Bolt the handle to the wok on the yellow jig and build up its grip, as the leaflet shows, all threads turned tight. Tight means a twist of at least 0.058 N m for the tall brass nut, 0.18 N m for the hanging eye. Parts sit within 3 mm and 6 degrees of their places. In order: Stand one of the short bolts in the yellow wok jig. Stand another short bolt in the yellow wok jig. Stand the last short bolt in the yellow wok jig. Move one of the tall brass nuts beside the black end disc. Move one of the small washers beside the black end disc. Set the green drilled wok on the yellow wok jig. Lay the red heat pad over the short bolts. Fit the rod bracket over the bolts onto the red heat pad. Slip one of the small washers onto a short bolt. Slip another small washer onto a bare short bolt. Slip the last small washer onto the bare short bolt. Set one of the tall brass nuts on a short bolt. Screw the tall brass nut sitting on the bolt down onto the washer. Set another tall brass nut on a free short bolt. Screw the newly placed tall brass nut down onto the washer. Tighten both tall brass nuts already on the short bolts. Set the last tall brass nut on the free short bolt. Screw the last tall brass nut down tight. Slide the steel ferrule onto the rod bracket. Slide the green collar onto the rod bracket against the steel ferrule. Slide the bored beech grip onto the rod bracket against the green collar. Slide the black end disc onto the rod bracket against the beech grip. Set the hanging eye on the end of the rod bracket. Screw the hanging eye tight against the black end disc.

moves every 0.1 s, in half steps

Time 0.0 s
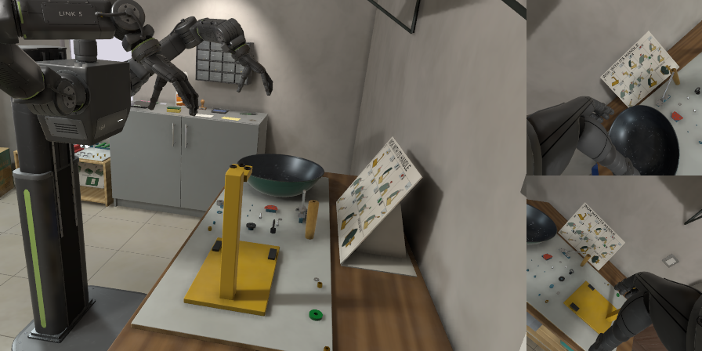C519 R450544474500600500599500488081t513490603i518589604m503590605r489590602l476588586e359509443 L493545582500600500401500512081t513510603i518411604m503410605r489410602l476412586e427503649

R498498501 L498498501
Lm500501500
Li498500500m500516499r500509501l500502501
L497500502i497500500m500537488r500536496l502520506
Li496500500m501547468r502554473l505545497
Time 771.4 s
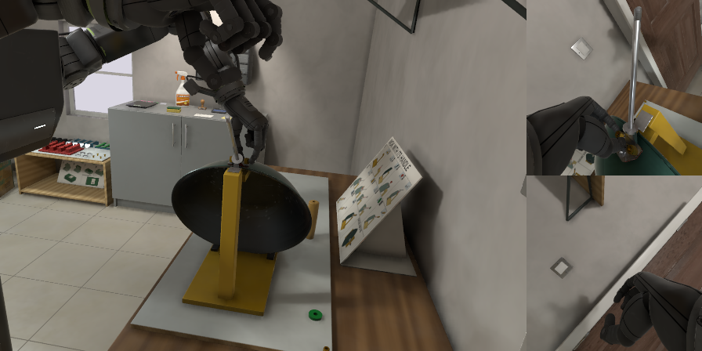C519 R497510343563577490576436489011t514523591i514556592m505536562r492534555l483533550e398526309 L494559439500600500412499548003t513471604i513448605m506463559r492466553l482467548e444491516

Lr500500501l500500501
hold
hold
hold
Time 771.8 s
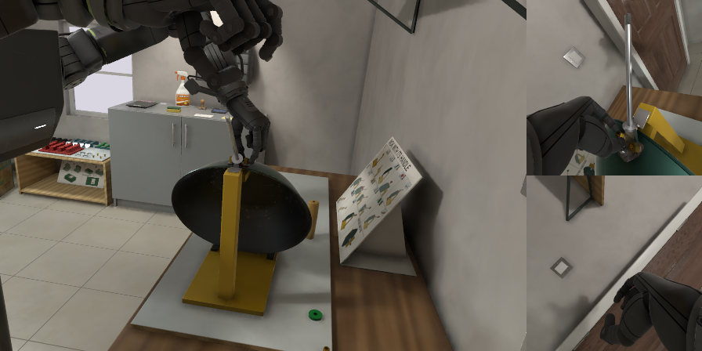C519 R497510343563577490576436489011t514523591i514556592m505536562r492534555l483533550e398526309 L494559439500600500417500555002t512471604i513450605m506463561r492466554l482467549e444493518

L498500501t500498499i500502499
L497500499t501493498i501507498m500500499r500500499
L497500499t501491497i501509497m500500497r500500498l500500498
Lt501491497l501500498
Lm500500497r500500498
Lm500500497r500500498l501499498
Lr500500498
L498500501500502500500t502492498m500500498r500500498l500500498
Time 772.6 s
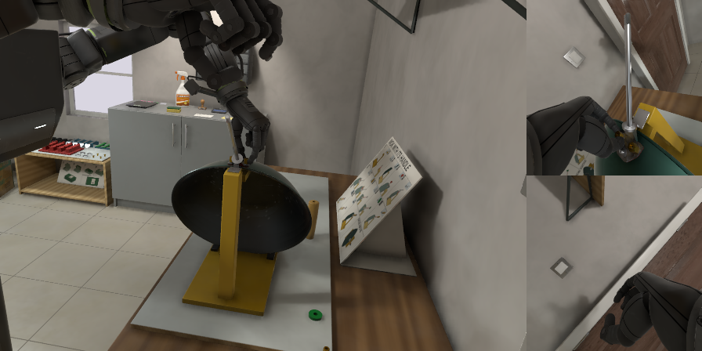C519 R497510343563577490576436489011t514523591i514556592m505536562r492534555l483533550e398526309 L494559439500600500416500555000t512469604i513451605m506463556r492466551l483466546e444493518

L498500501500512500500m500500498r500500498l500500498
L498500501500524500500
L498500501500534500500
L498498501500538500500m500499498r500499499l500499499e502518513
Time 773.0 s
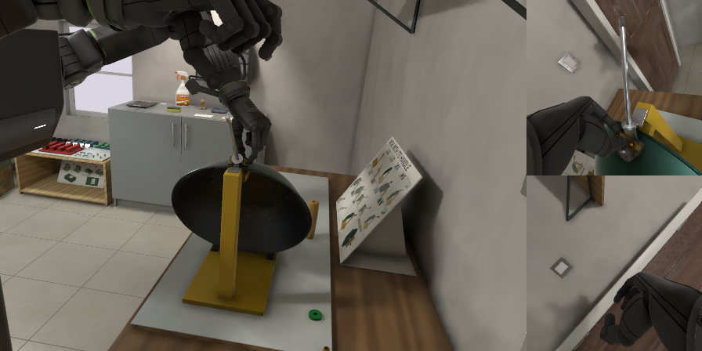C519 R497510343563577490576436489011t514523591i514556592m505536562r492534555l483533550e398526309 L494559439500600500421500562000t512470604i513451605m506463554r492466549l482466544e444494519

L498498501499538498500
L498500501499538498500
L498500501498538501500
L498500501500538500500r500499499
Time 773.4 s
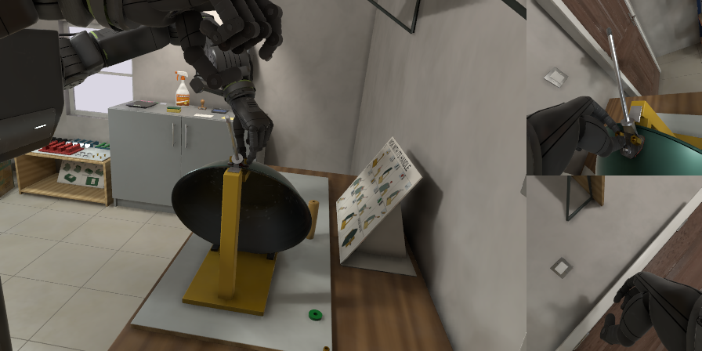C519 R497510343563577490576436489011t514523591i514556592m505536562r492534555l483533550e398526309 L494559439500600500439500579000t514469604i513451605m506462552r492465548l482465543e445498522

L498500501500526500500
hold
hold
L497498499500502500500t498492497i501507498
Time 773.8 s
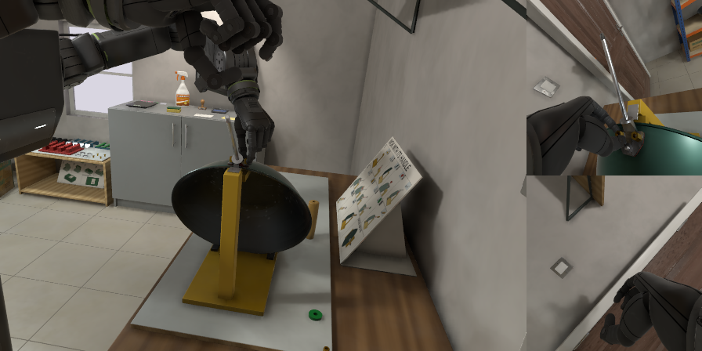C519 R497510343563577490576436489011t514523591i514556592m505536562r492534555l483533550e398526309 L494559439500600500449500586000t515469604i513451605m506462552r492464547l482465543e445501523

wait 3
Lt498491497i502508497
hold
Lt497491497
Li501508497
hold
Lt498489496i501510496
L498500501t498491497i501508498
hold
hold
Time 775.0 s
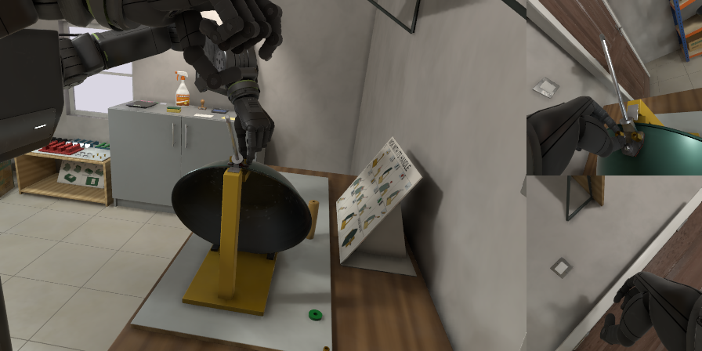C519 R497510343563577490576436489011t514523591i514556592m505536562r492534555l483533550e398526309 L494559439500600500449500586000t514469604i513451605m506462552r492464547l482465543e445501523

L497498499500498500500t499495498i501504498
L497498499500496500500t500501500i500500499
L497498499500496500500i500499500
L496498501500488500500t500501500i500499500
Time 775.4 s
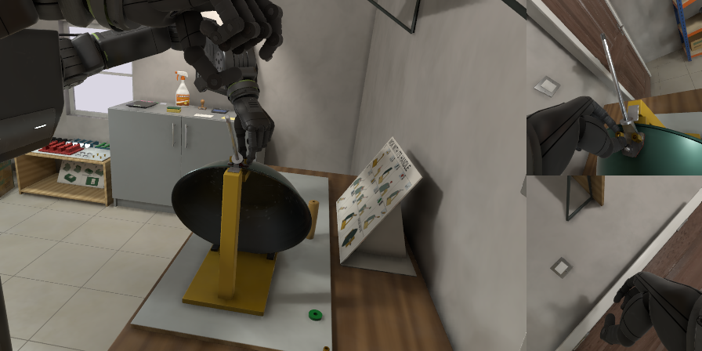C519 R497510343563577490576436489011t514523591i514556592m505536562r492534555l483533550e398526309 L494559439500600500447500585003t514471604i513450605m506462552r492464547l482465543e445501522

L497498502500462500500e493464486
L497498502500436500500e494462480
L498496501499440498500
hold
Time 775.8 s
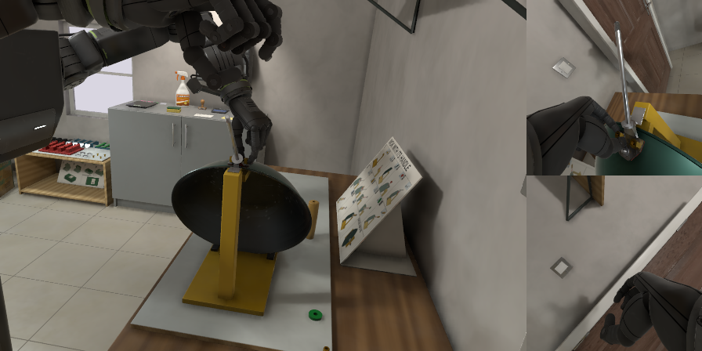C519 R497510343563577490576436489011t514523591i514556592m505536562r492534555l483533550e398526309 L494559439500600500427500568003t514471604i513449605m506462552r492464547l482465543e444496520

hold
Li500501500
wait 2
Lt500499500
hold
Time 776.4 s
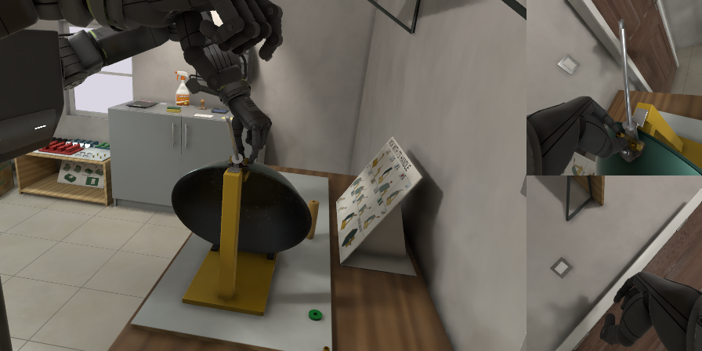C519 R497510343563577490576436489011t514523591i514556592m505536562r492534555l483533550e398526309 L494559439501600500423500564003t514472604i513450605m506462552r492464547l482465543e444495520

Lt498501500i500503500m499501510r500502508l500502507
L496502501i500503501
hold
Lt500492498i501506498m500500502
